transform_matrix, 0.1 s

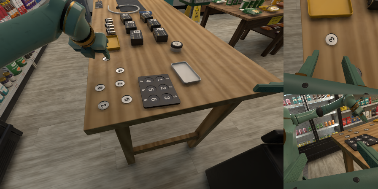R 304 -330 120, 38 92 -7, 92 -38 1, 110. L 736 -4 55, 51 -21 -83, -39 -92 -1, 51. Camera 261 -25 325, 62 -21 -76, -32 -95 0
right matrix: 0.022 0.924 0.383 0.304 0.069 -0.383 0.921 -0.330 0.997 0.006 -0.072 0.120; gripper: 0.110
left matrix: 0.766 -0.391 0.510 0.736 -0.331 -0.920 -0.209 -0.004 0.551 -0.009 -0.835 0.055; gripper: 0.051

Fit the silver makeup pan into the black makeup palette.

right matrix: 0.023 0.924 0.382 0.305 0.068 -0.383 0.921 -0.330 0.997 0.005 -0.072 0.119
left matrix: 0.759 -0.399 0.514 0.771 -0.336 -0.917 -0.215 -0.018 0.557 -0.010 -0.830 0.039
